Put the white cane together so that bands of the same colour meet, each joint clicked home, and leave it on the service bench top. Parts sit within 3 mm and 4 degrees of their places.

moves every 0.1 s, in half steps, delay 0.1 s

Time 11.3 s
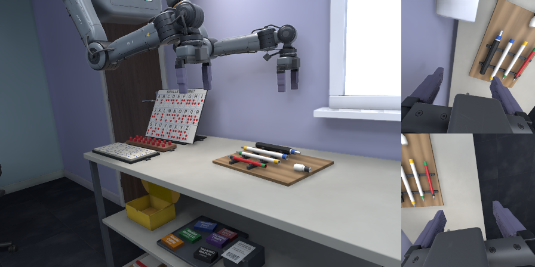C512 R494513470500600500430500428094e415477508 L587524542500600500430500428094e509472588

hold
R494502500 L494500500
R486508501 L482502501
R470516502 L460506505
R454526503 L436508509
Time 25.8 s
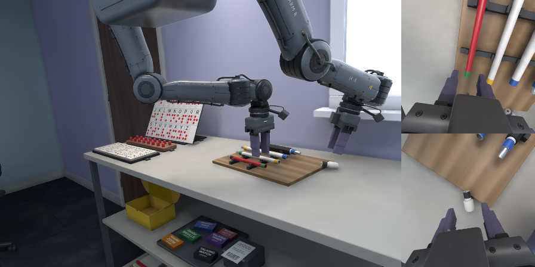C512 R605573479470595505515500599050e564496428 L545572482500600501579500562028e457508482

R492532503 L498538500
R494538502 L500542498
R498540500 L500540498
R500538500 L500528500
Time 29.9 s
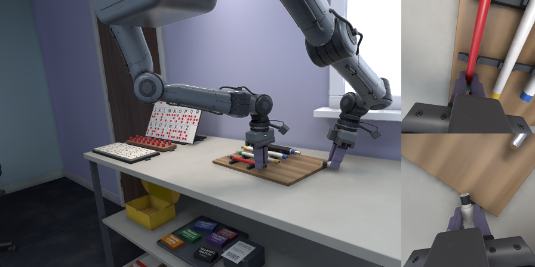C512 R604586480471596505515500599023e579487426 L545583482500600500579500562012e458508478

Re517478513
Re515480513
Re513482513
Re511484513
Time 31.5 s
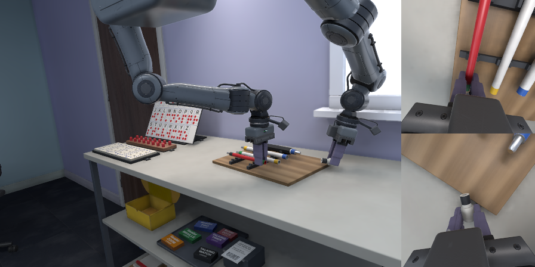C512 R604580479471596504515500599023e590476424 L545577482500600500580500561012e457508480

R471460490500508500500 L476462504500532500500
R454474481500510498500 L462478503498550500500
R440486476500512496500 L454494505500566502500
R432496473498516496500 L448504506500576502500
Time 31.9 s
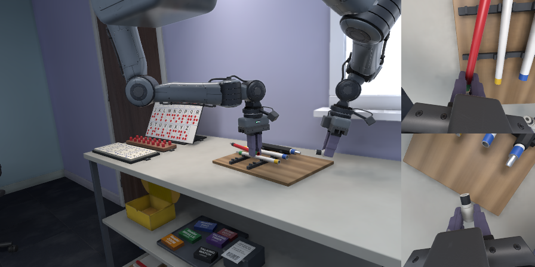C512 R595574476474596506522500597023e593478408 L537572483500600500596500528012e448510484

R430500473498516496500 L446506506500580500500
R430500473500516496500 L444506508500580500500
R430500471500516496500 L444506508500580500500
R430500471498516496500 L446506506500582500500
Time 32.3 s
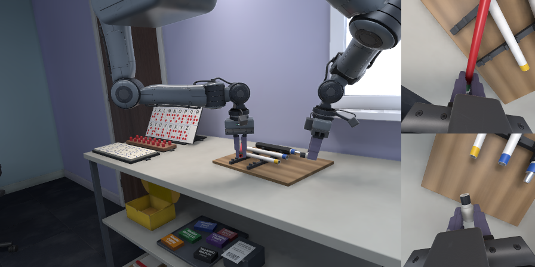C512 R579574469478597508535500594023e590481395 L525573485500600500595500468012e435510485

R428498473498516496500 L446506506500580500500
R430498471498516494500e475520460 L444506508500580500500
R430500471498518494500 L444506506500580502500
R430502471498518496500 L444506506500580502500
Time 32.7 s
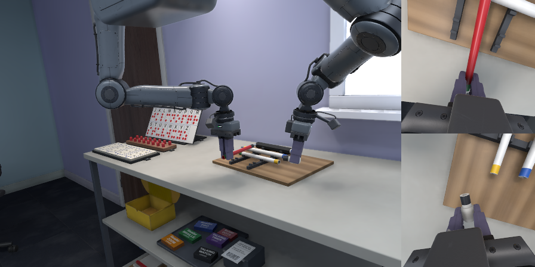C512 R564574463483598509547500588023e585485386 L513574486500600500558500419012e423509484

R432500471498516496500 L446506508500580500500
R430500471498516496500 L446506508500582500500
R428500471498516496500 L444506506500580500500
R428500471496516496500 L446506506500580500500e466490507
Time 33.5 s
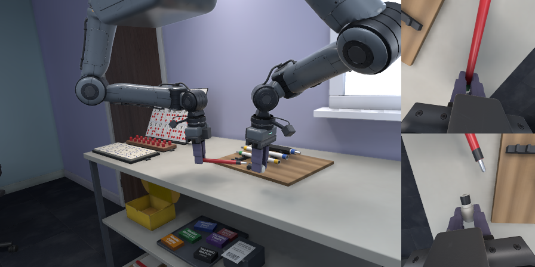C512 R534574450491599508567500575023e574492378 L490577488500600500445500416012e407504491

R465532485498508498500 L484534497498538500500
R483542491 L499538492498520500500
R494546496500502500500 L509536485500508500500
R500536500 L511526487
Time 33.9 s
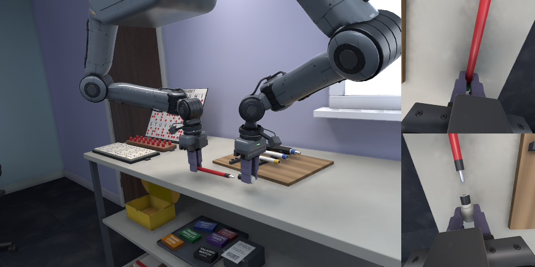C512 R529583448493599507570500572023e571494376 L489585487500600500430500428012e408503503

R500522502 L511514489
R500510500 L509506491
L506500496
hold
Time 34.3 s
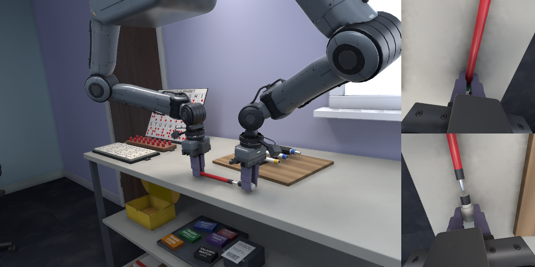C512 R529586448493599507570500572023e571494377 L491587485500600500430500428012e411503504

hold
hold
L502500498
L504500498
L508500495
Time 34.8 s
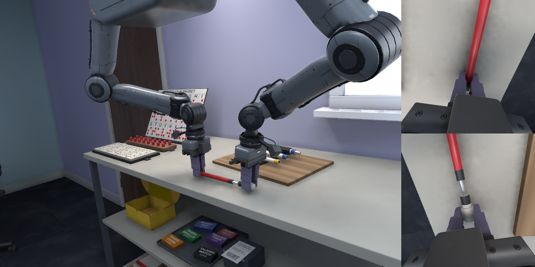C512 R529586448492599507570500572023e571494377 L491587485500600500430500428012e411504504

L508500493
L507500491
L507500491
L508500493
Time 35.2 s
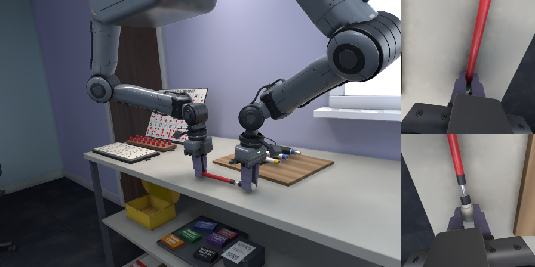C512 R529586448493599507570500572023e571494377 L493587483500600500430500428012e412504503

L506500496
hold
hold
L504500496
L507500491
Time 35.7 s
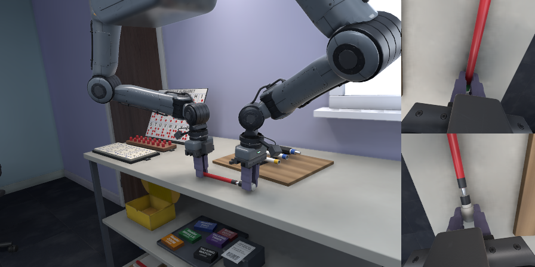C512 R529586448493599507570500572023e571494377 L493587483500600500430500428012e413505503

L511500489
L513498487
R496500504 L511498491498500498500
R491498509502500502500 L511498489
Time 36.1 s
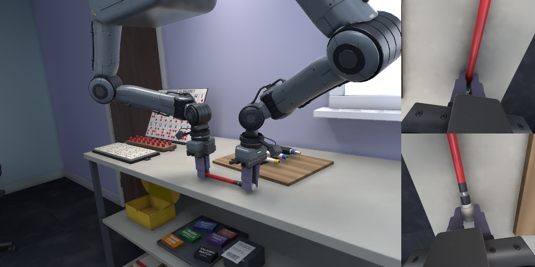C512 R529586448493600507570500572023e571494377 L495587481500600500431500428012e415505502

R487496513504500504500 L513498487496500496500
R483496515504500506500 L515496485
R483496515504500506500 L515496485496500494500
R481496517506500506500 L519494483
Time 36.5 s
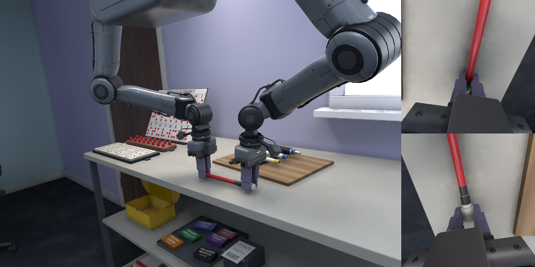C512 R529586448493600507570500572023e571494377 L495587480500600500431500428012e415505502

L519494483
R481494517
hold
hold
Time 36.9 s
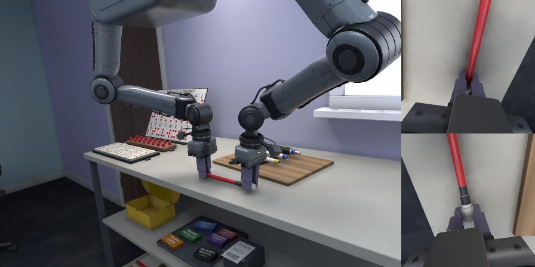C512 R529586448493600507570500572023e571494377 L496587480500600500431500428012e415505502

R485496511504500506500 L511496485496500496500
R490496507502500504500 L507496491
R496498502500500502500 L502498496498500498500
R502500498500500500500 L498498502500500500500
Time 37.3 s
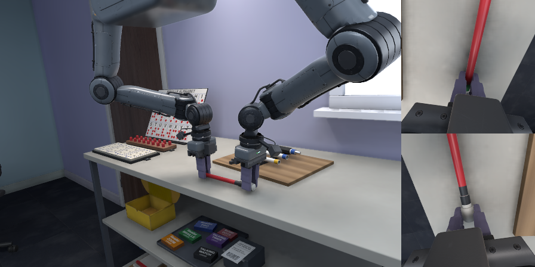C512 R529586448493600507570500572023e571494377 L495587480500600499431500428012e415505501

L498498502
L498500502
hold
hold
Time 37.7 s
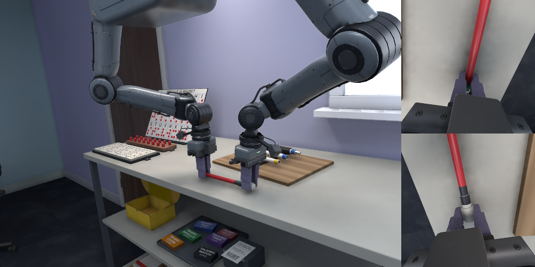C512 R529586448493599507570500572023e571494377 L495587480500600500431500428012e415505501

R504502496500500500523
R506502496 L500500502
L500500500
L502500500
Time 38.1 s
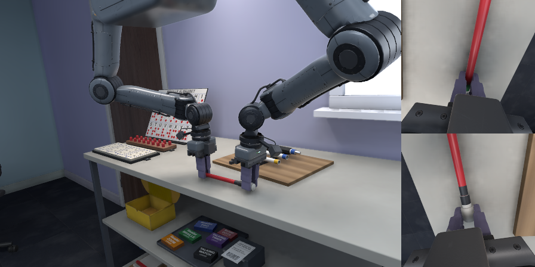C512 R529586448493599507570500572035e571494376 L495587480500600500431500428012e415505501

R494500504
R487502511 L500500500502500500500
R478504522 L498500502502500502500
R470504530 L498498502502500502500
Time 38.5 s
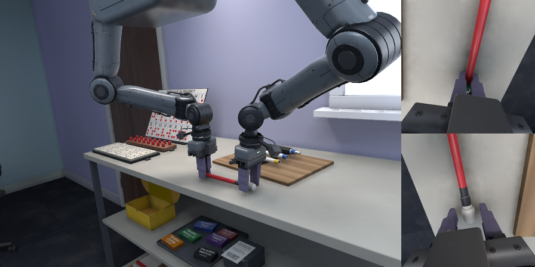C512 R527586449493599507570500572046e569496379 L495587480500600501431500428012e415506502

R465504537 L500498500502500502500
R466504535500500500460
R476502526500500500460
R485502515500500500460 L498502500500500502500
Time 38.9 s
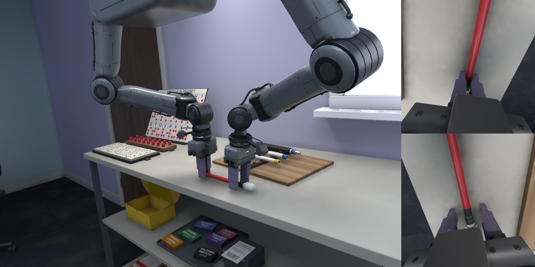C512 R520587457493599507570500572046e564500385 L495587481499600502431500428012e416506501

hold
hold
R500500500500500500461
hold
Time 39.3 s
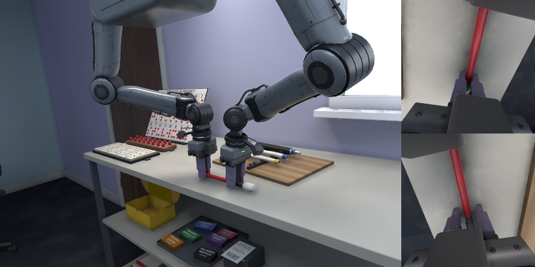C512 R519587458493599507570500572017e564501386 L495587480498600501431500428012e416506501

L500500500
hold
hold
R502500500 L500500498502502500528
R502500498
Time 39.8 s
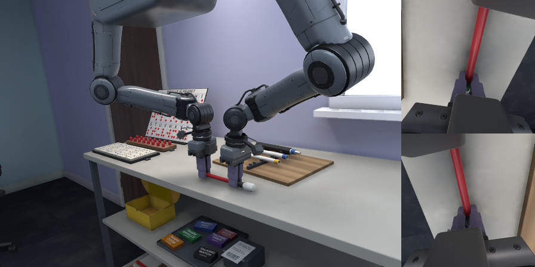C512 R519587458493599507570500572012e564500386 L495587481499600501431500428012e416506501

L500500498
hold
hold
R500500500
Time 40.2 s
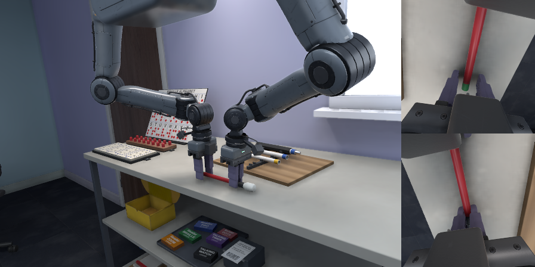C512 R519587458493599507570500572012e564500386 L495587480498600502430500428040e416506501

R504500496 L498494504
R509500489 L494484506
R520498478 L491470509500498500500
R532498468e528478476 L493460513500492500500
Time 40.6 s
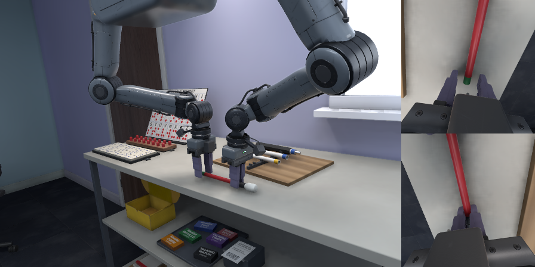C512 R521587455493599507570500572012e565499383 L494583482498600502431500428040e413506499

R543500459 L501458516500478500500
R549498454500500498500 L513464519500464500500
R549498452498500498500 L528476520500444500500
R547498452 L542486521500428500500
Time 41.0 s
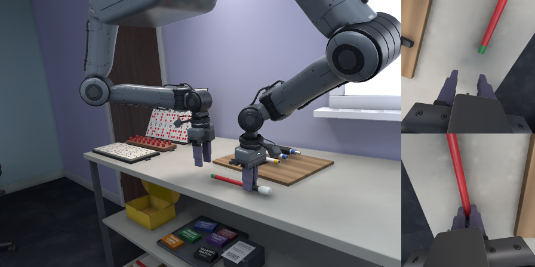C512 R531587446493600506570500572012e572493375 L497576486498600501453500412040e412506486

R549498454 L550492520500422500500
R549498452 L553494518500420500500
R545500457498500498500 L552494520500418500500
R537500463 L552494520502416500500
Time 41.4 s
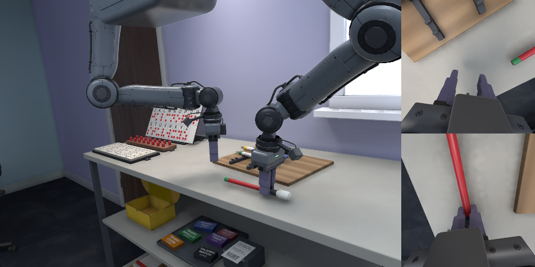C512 R542587435494600505570500572012e578485367 L508574490498600499512499401040e421508481

R524498476 L552494520502416500500
R515498485 L552494520502418498500
L552494520502418498500
R502500500 L552496520502418500500
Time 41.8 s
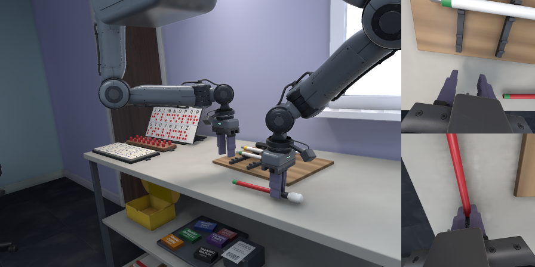C512 R545586432494600505570500572012e579482364 L519573494499600499569500428040e431510482

L554494520500418500500
L554494520502420498500
L552494520502418498500
L550494520502418500500
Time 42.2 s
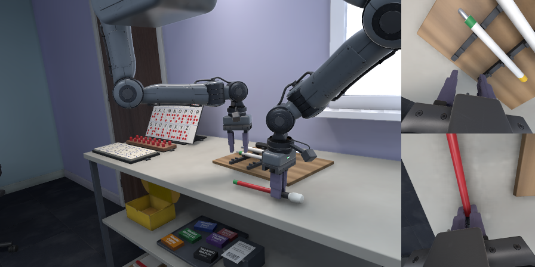C512 R546586432494600505570500572012e579482365 L531572499500600499598500482040e442510485

L552494518500418500500
L552494520502418500500
L546494519502426500500
L539496515502438500500
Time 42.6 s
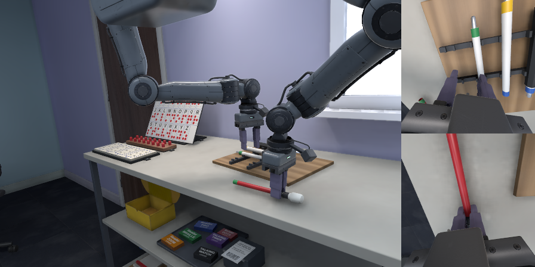C512 R546586432494600505570500572012e579482365 L542570503500600500591500542040e454509486

L529498510500456500500
L517498507500474500500
L506498504500488500500
L502500500
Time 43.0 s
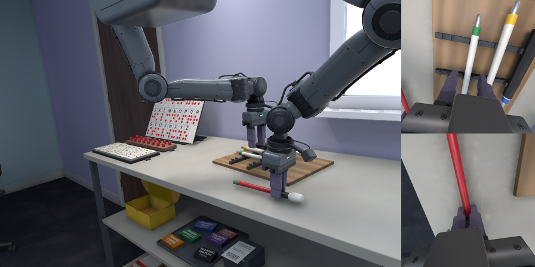C512 R546586432494600505570500572012e579482365 L546570505500600500579500562040e459507487

hold
hold
L500506500500500500489
L498514500
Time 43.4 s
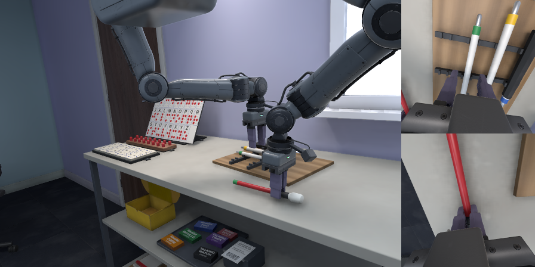C512 R546586432494600505570500572012e579482365 L546570505500600500579500562040e460507487

L498528500
L500538500
L500544500
R500500500 L500542500
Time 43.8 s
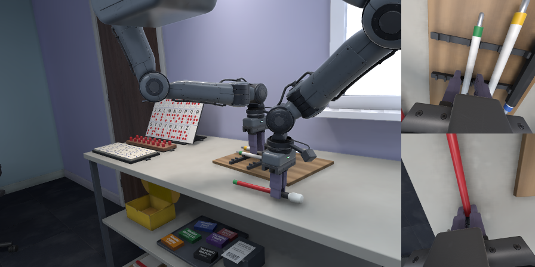C512 R546586432494600505570500572012e579482365 L546578505500600500579501562029e461507484

L498532500e500500498
L500518500
hold
hold
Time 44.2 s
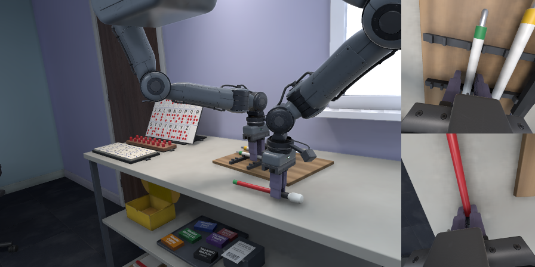C512 R545586432494600505570500572012e579482365 L546583505500600500579501562029e461507484

L502500500
hold
L500500502500500500471
hold
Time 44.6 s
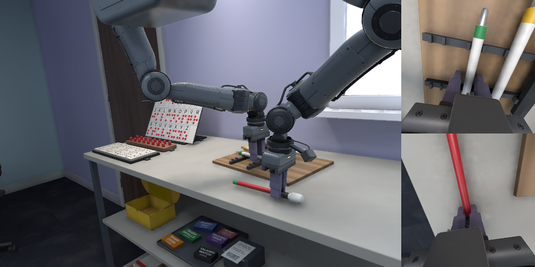C512 R546586432494600505570500572012e579482365 L546583505500600500579500562029e462507484

hold
hold
hold
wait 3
L500492500
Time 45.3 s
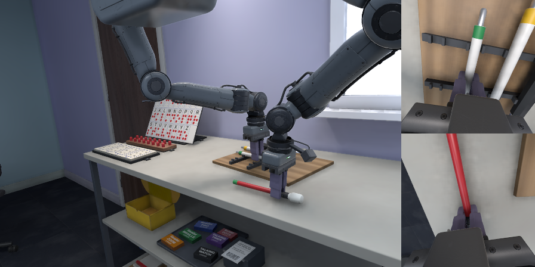C512 R546586432494600505570500572012e579482365 L546583505500600500579500562014e462507484

L500482498
L498468498500502500500
L496456498500506500500
L488456497500518500500
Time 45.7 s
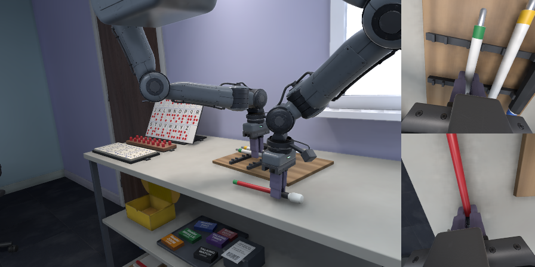C512 R546586432494600505570500572012e579482365 L546578505500600500579500561014e459507485

L479464492500534500500
L467482486500552500500
L459494483500568500500
L452502480500576502500
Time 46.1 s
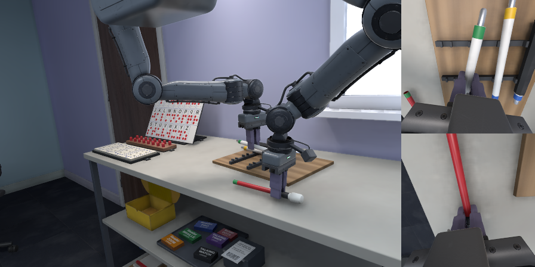C512 R546586432494600505570500572012e579482365 L540571503500600500594500534014e450509486

L450506480500580502500
L450508480498580500500
L450506480498580500500
L450506480500580500500
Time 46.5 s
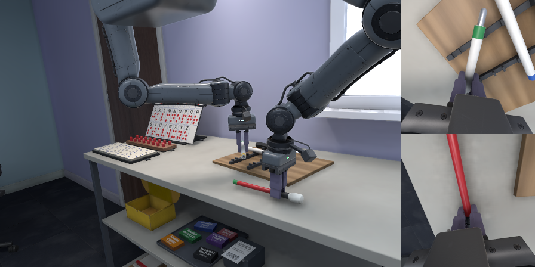C512 R546586432494600505570500572012e579482365 L529573498500600500597500474014e438510485

L450506480500580500500
L450506480500582500500
L450506480500582500500
L450506482500580500500
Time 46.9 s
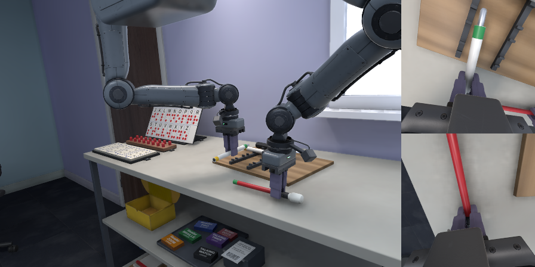C512 R546586432494600505570500572012e579482365 L518574493500600501563500422014e427510484

L450508480498580500500
L450508480498580502500
L450506480500580502500
L450506482500580500500
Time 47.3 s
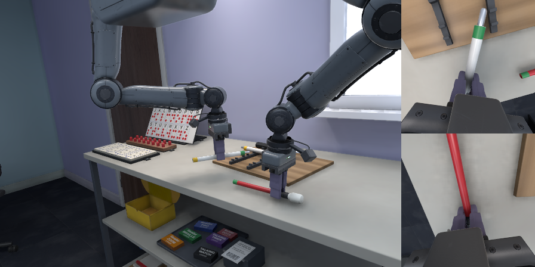C512 R546586432494600505570500572012e579482365 L507575489500600500506500400014e418508484

L450506480500580500500
L454510479500576500500
L460514481500568500500
L475524482498552500500
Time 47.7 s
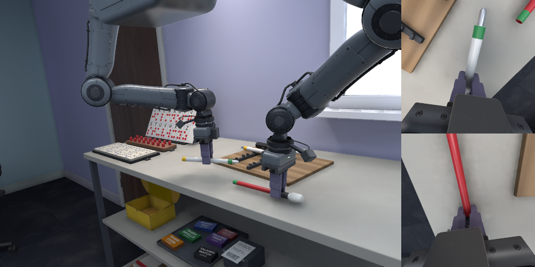C512 R546586432494600505570500572012e579482365 L497577484500600500449501414014e411506491

L489534481498536500500e512498555
L501540484500520500500
L509536487
L511524487
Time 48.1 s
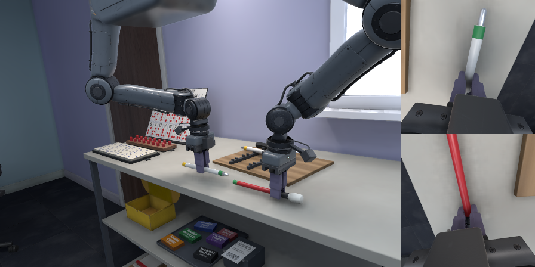C512 R546586432494600505570500572012e579482365 L495585481500600501430500428014e415505502

L511512487
L509504491500500500500
hold
L502500498
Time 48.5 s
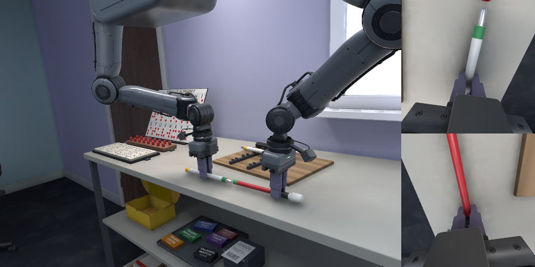C512 R546586432494600505570500572012e579482365 L497587479500600500430500428014e417506502

hold
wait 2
L502498500
L504498498
L506498496
